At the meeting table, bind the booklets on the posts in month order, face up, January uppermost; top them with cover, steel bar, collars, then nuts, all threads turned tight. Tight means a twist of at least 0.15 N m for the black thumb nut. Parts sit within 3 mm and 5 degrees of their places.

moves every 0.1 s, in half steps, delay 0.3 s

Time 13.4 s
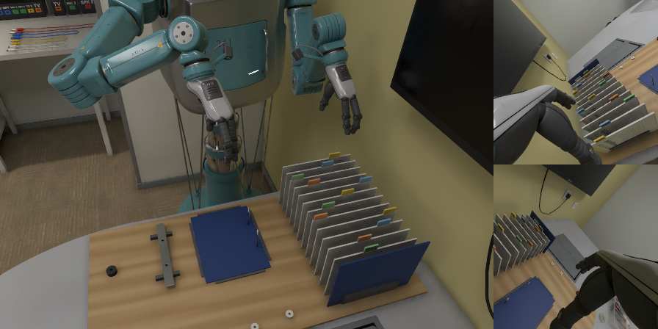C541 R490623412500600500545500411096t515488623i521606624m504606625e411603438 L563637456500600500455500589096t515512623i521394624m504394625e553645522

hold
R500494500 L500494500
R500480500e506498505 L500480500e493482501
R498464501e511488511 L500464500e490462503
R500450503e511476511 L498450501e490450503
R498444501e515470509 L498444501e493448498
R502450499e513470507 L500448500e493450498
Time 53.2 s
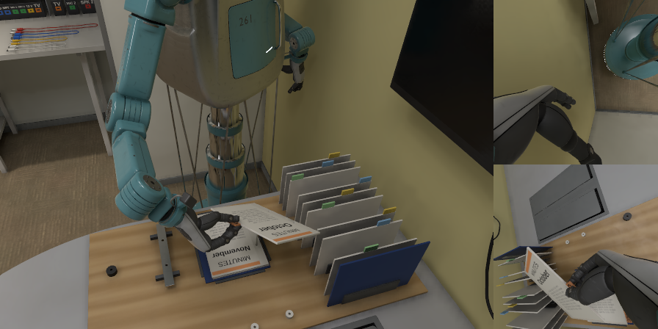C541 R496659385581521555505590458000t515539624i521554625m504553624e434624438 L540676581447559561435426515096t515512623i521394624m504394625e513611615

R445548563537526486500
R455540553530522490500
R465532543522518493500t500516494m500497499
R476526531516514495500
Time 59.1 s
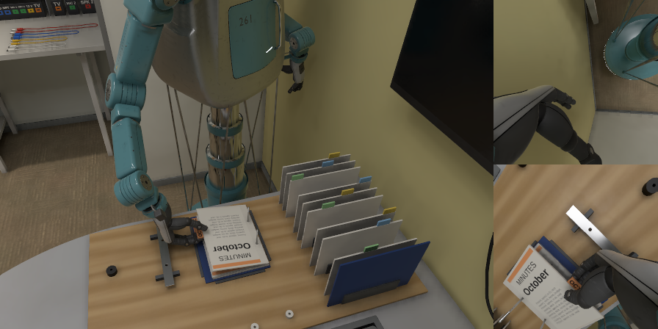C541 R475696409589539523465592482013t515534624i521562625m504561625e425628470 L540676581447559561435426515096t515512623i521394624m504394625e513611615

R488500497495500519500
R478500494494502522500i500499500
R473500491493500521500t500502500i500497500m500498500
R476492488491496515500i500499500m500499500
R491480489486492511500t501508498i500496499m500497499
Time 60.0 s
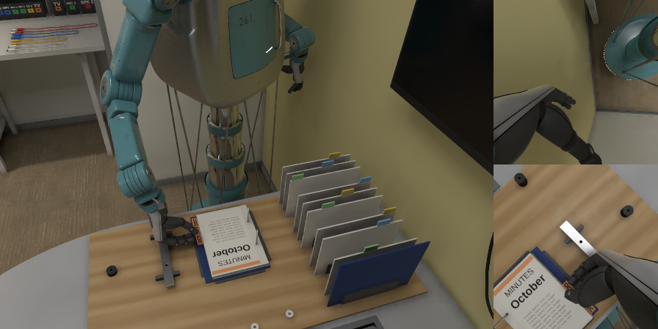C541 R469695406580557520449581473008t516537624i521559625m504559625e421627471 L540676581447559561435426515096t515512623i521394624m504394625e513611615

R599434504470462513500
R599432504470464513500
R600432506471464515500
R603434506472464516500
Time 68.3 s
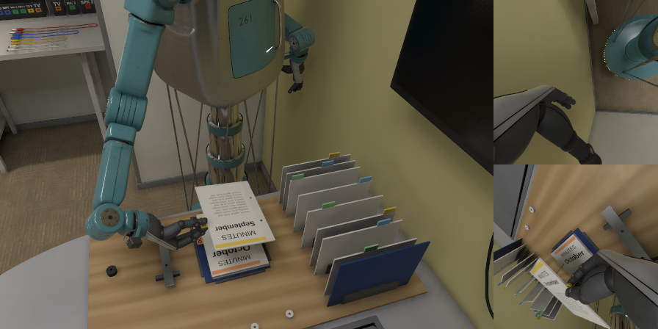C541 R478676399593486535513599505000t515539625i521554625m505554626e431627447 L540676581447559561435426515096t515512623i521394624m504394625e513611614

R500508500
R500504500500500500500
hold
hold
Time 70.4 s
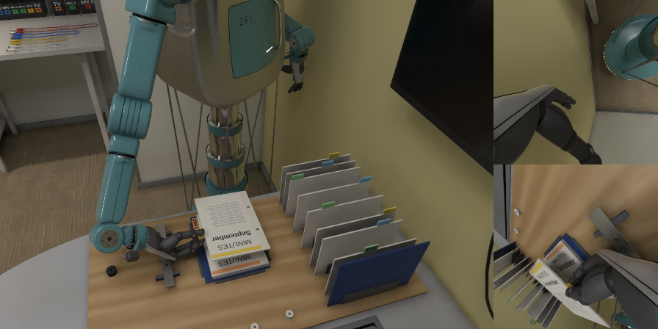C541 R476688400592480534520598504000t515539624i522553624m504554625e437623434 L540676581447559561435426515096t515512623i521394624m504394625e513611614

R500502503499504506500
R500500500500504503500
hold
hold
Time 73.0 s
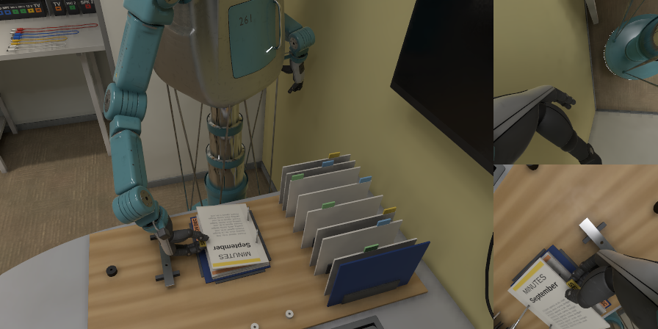C541 R477695400587539531463592488009t515536624i522560625m504560625e428628456 L540676581447559561435426515096t515512623i521394624m504394625e513611614

R493500498496500511500
R486500495493500521500
R477500493493500523500
R472498494493498521500t500498501
R484490495487494515500t500502499i499497499m500498499
R506478498479488512500t501508498i499494498m500497499
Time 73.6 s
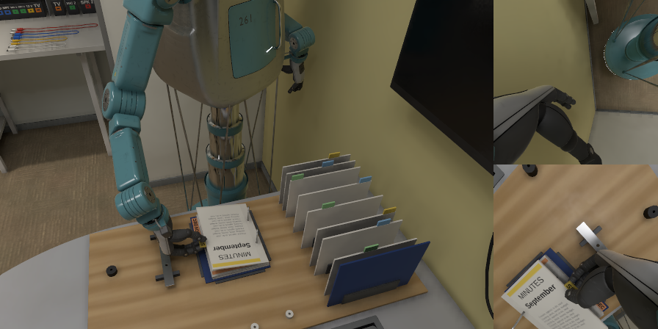C541 R475695400583547530455588485009t515536624i522560625m504560625e427628456 L540676581447559561435426515096t515512623i521394624m504394625e513611614

R543464507471476512500t502514495i499491497m500495498
R573450517468468514500t500499500i500501500m500501500
R591442526467464516500t499493502i501504502m500502501
R592436530464464515500
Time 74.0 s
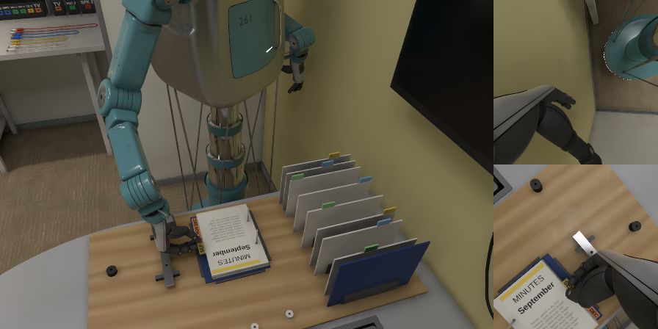C541 R473692399575560528447580472002t516540623i521556624m504557625e424627458 L540676581447559561435426515096t515512623i521394624m504394625e513611614

R590434534464464513500
R589432537464464513500
R587434541464464513500
R586436542464464513500
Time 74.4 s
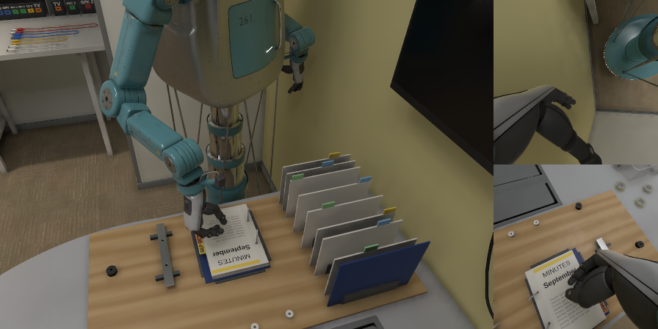C541 R491680404560575528450562440007t515536624i521558625m504558625e425628461 L540676581447559561435426515096t515512623i521394624m504394625e513611614

R584442546465462510500
R584448549465462510500
R584456554465464510500e547510486
R585462558463466511500e554510488
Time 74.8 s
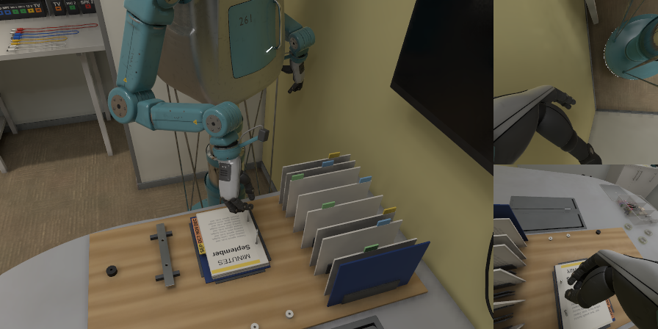C541 R507669412547586522462542417008t515535624i522558626m504558625e431630459 L540676581447559561435426515096t515512623i521394624m504394625e513611614

R583468562463466511500e561510494
R583476568464466513500e568510500
R585484574464468515500e576508507
R584490579465470520500
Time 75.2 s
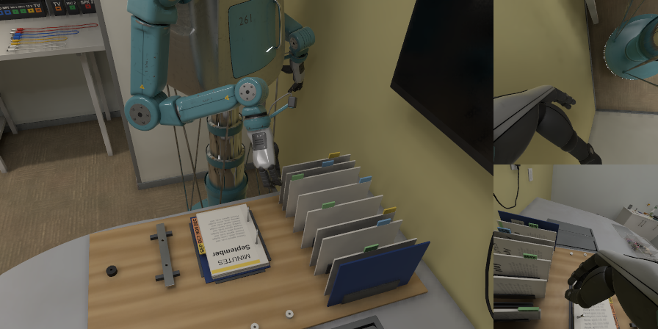C541 R526658424534594506487511402008t515535624i522558626m504558625e441632457 L540676581447559561435426515096t515512623i521394624m504394625e513611614

R582498583466472521500
R578504584467474523500
R564508577472480522500
R549512563478486517500e569488517
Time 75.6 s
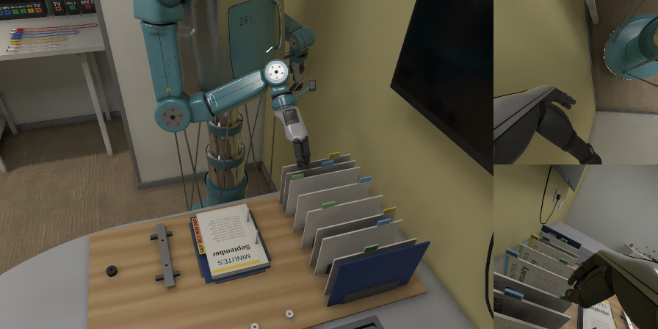C541 R543655439523597487510485402008t515535624i522558626m504558625e457634458 L540676581447559561435426515096t515512623i521394624m504394625e513611614

R530524542487492513500e548488496
R515536519493498508500e529490485
R503538508e514494482
R501530502e503498488
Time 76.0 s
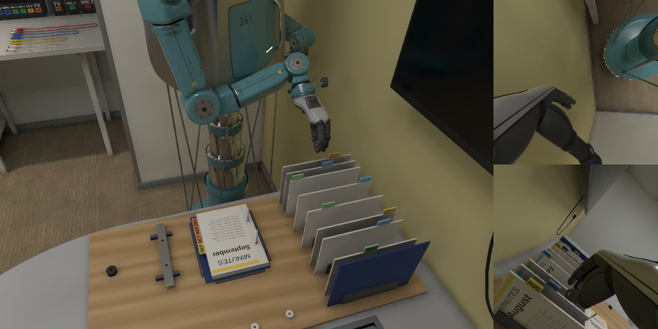C541 R555657453511595470526468409008t515535624i522558626m504558625e474632465 L540676581447559561435426515096t515512623i521394624m504394625e513611614

R500518500
hold
hold
hold
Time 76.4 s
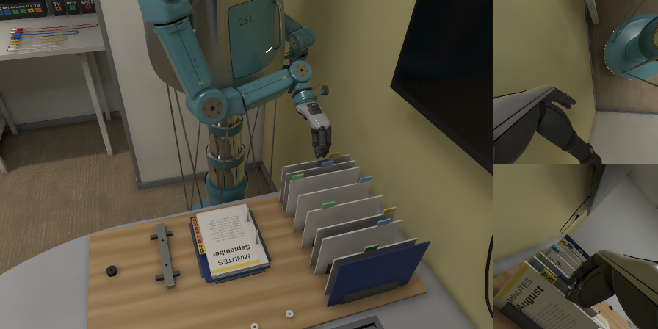C541 R556664455509594468526467409008t515535624i522558626m504558625e478631462 L540676581447559561435426515096t515512623i521394624m504394625e513611615

hold
R500512500
R500524500
R500530500
R500530500
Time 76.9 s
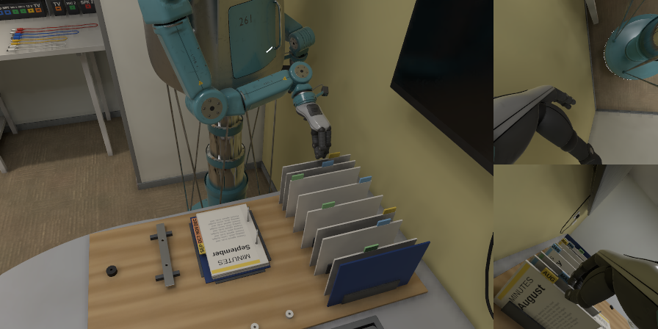C541 R556665455509595469526468409008t515535624i522558626m504558625e478631462 L540676581447559561435426515096t515512623i521394624m504394625e513611615

R498528501
R500524500t500502500i500497500m500497500
Rt500504500i500494500m500495500
R500504497m500495500
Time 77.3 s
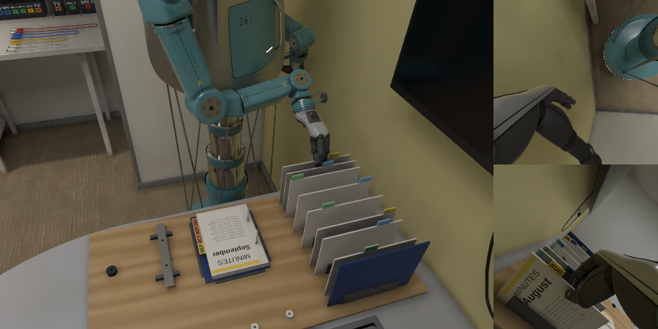C541 R556671455509595469526468409008t515535624i522558626m504558625e478631463 L540676581447559561435426515096t515512623i521394624m504394625e513611615

R500500497t500504501i499494500m500495500
R500498497t501503499i499497499m500499499
R500488500t501509497i499494497m500498498
R500478500503498500500t502515493i499491495m500496497
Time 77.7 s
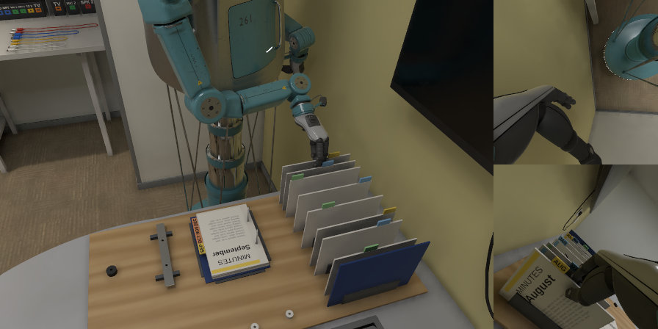C541 R556673454509595469526468409002t515537624i522554626m504554626e477631464 L540676581447559561435426515096t515512623i521394624m504394625e513611615

R500470497512498503500i499491496
R501470494522500506500t502515495i499489496m500494498
R502476493526500508500e506496485
R504484495529500508500
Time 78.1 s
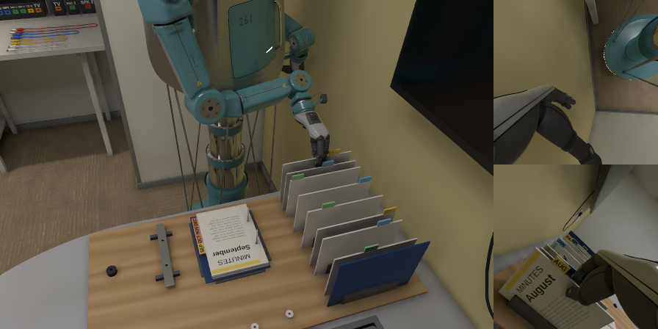C541 R556671454509595470527468409000t515539624i521553625m504554625e477631463 L540676581447559561435426515096t515512623i521394624m504394625e513611615

R502488493529500508500m501496498
R501488494527500509500
R500492497516500505500
hold
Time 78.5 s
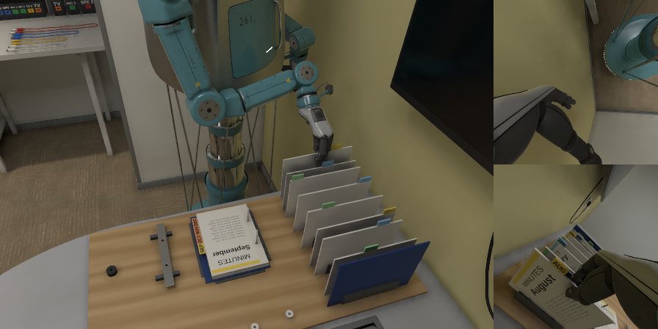C541 R556666454504599490528490405000t515538624i521552625m504553625e478631460 L540676581447559561435426515096t515512623i521394624m504394625e513611615

Rt501516494i500491496
hold
hold
hold
R493484491511500494500
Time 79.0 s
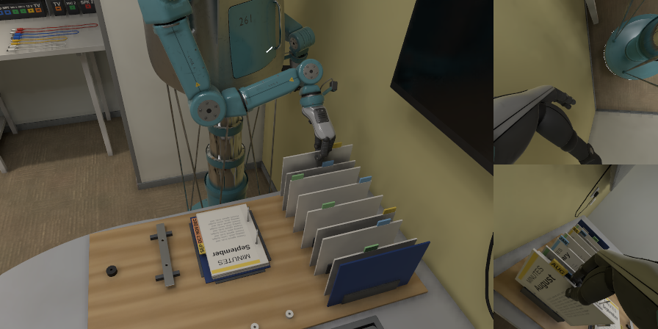C541 R556665454501600500528500404000t515538624i521552625m504553625e479630460 L540676581447559561435426515096t515512623i521394624m504394625e513611615

R484466479523500487500
R467454467537504482500
R452454461544508479500e436508473
R441458460547514479500e427504461
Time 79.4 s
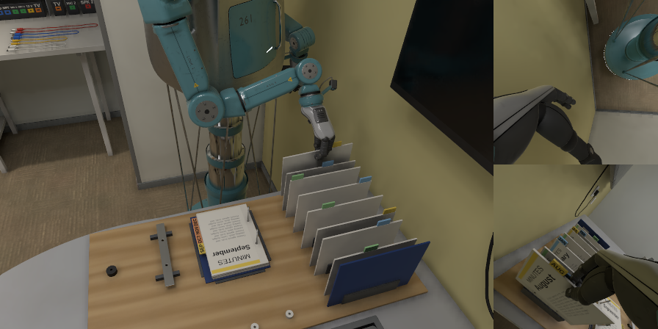C541 R556664453502600503528502404000t515538624i522552625m504553625e478630459 L541676581447559561435426515096t515512623i521394624m504394625e513611615

R436466463548518481500e426502466
R432474464548520483500e426502486
R430482465547522486500
R429490464549524488500
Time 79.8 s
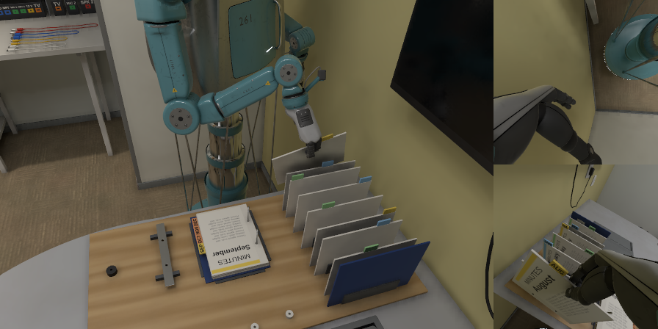C541 R546653446520592535524530408000t515538624i522552625m504553625e465632453 L540676581447559561435426515096t515512623i521394624m504394625e513611614

R427496461547524489500
R424502457546524487500
R425508455544524489500
R423516453544526489500
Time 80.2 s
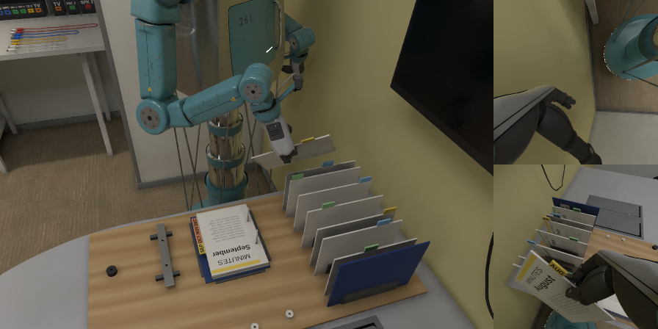C541 R531649439536572559514558420000t515538624i522552625m504553625e450632453 L540676581447559561435426515096t515512623i521394624m504394625e513611614

R422522449545526486500
R420528446545528483500t501517493i498492497
R419532444543530484500
R423538446542534485500
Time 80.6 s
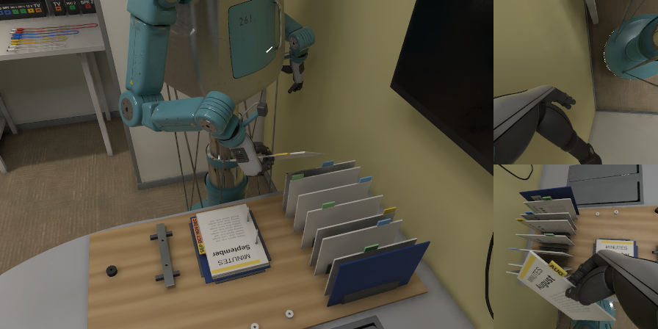C541 R516651430554546570508580441000t515538624i522552625m504553625e438631457 L540676581447559561435426515096t515512623i521394624m504394625e513611614

R427544448539534485500
R428550452537536486500
R430552455536536487500
R436556463533536490500
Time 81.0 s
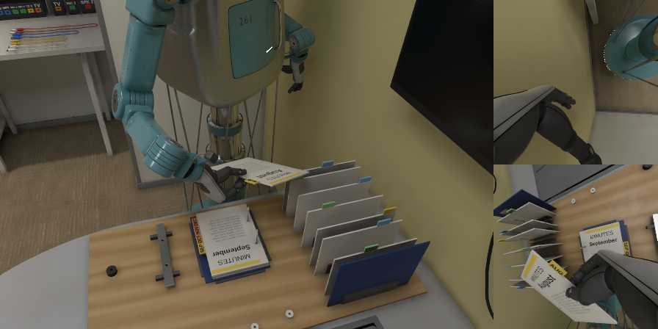C541 R502656420571520567508593464000t515539624i520553625m504553625e431630461 L540676581447559561435426515096t515512623i521394624m504394625e513611614

R441558470531536494500
R454554480525532496500
R466548488519524498500
R479538496513516500500
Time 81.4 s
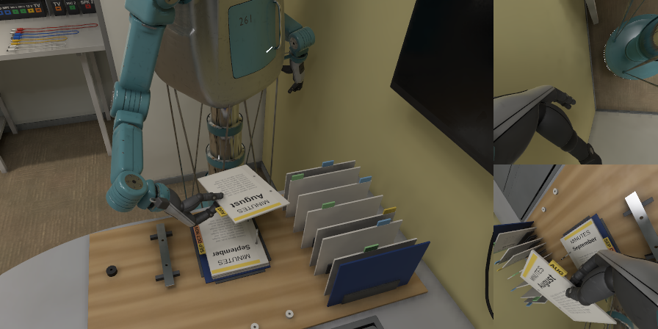C541 R487667409589495546511599489000t515539624i520553625m504553625e430629460 L540676581447559561435426515096t515512623i521394624m504394625e513611614

R486530498508510501500
R494522499504506502500
R497516500501504502500
R500512500
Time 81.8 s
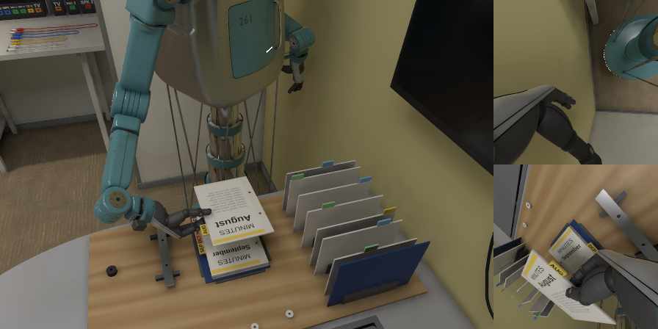C541 R480676406595489530512599500000t515539624i520553625m504553625e430629460 L540676581447559561435426515096t515512623i521394624m504394625e513611614

R500510500
R500506500
hold
hold
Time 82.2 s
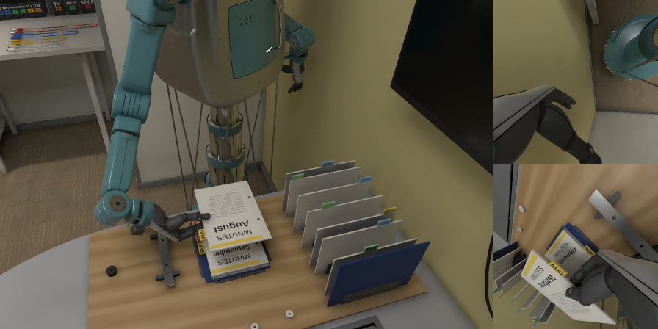C541 R480680406596489527511599501000t515539624i520553625m504553625e431630459 L540676581447559561435426515096t515512623i521394624m504394625e513611614

R500498500502500499500
hold
R500500500
hold
hold
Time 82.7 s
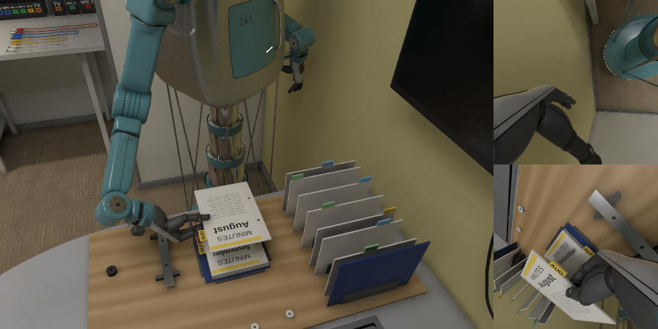C541 R480680406596489527511599502000t515539624i520553625m504553625e431630459 L540676581447559561435426515096t515512623i521394624m504394625e513611614

hold
R498510501499502508500
R498520501499506516500
R498524501
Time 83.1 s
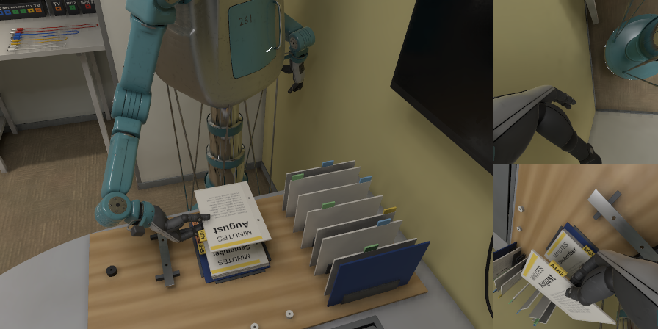C541 R480680406596489527511599502000t515539624i520553625m504553625e431630459 L540676581447559561435426515096t515512623i521394624m504394625e513611614

R500524503501502504500
R500520500
R502516499
R502512499500496500500
